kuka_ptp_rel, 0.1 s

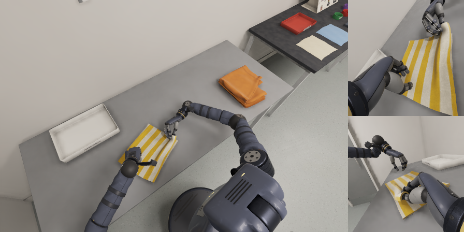R joints 45 46 -53 74 141 -75 -40, 486 -159 862, -55 67 -50, 59 74 33, 0, tips 14 38 126, 21 52 126, 4 54 127, -13 48 121, -28 49 109. L joints 73 40 -77 115 56 -67 39, 512 61 890, 0 0 -100, -80 59 0, 26, tips 15 -26 125, 21 -68 126, 4 -67 126, -13 -67 122, -28 -69 109. Torso joints 626. Base. Camera 177 139 1817, 36 -37 -86, -72 -69 0

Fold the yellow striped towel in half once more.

R: PTP_REL {A1 -0.43, A2 0.34, A3 0.12, A4 0.37, A5 0.08, A6 0.06, A7 -0.21}
L: GRIP(26.4)
